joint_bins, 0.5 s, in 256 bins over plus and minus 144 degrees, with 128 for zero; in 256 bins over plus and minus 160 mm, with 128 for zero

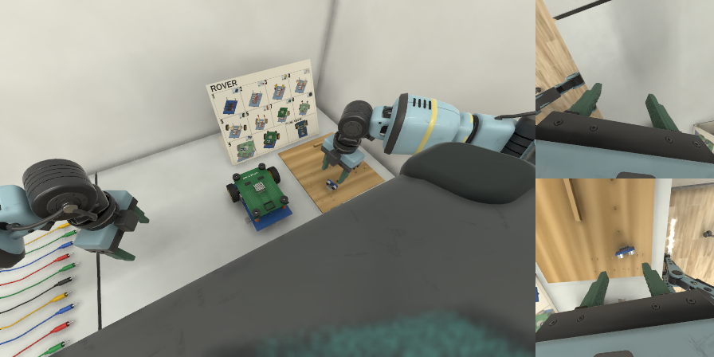R joints 66 73 -64 112 73 -80 -61, 398 -406 856, 0 -1 -100, -99 -14 0, 59. L joints 102 40 -96 113 -99 82 135, 432 163 911, 1 0 -100, 88 -47 1, 78. Torso joints 463. Base. Camera 142 -34 1371, 52 -27 -81, -46 -89 0

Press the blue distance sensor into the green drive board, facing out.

126 128 127 125 127 131 122 138 128 128 128 128 128 128 128 180 128 128 128 128
